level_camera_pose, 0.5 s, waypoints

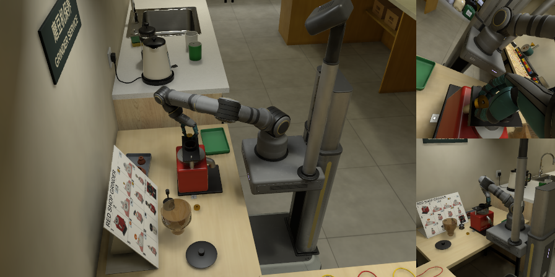R -94 1038 1332, 1 100 1, 91 -1 -42, 22, tips 9 21 104, 21 55 105, 5 57 105. Base. Camera 1252, -1 62 78, 100 1 0
R476759583501600501591499458022t500500500i500500500m500500500 B500500500

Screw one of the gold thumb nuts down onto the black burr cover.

R476759583500600500591500458040t503490500i499513500m500510500
